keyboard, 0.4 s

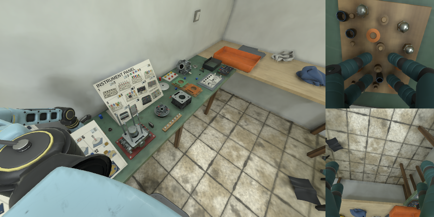R 482 328 58, 17 94 29, -85 0 52, 112, tips 19 -66 131, 19 66 131, -19 66 131, -19 -66 131. L -464 660 350, 0 100 0, 84 0 -55, 21, tips 19 19 131, 19 -18 131, -19 -18 131, -19 18 131. Base. Head 31 49. Camera 1466, 0 75 66, 100 0 0

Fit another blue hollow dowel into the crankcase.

L> x9 thumb 0 -5 0 index 0 5 0 middle 0 7 0 ring 0 -7 0
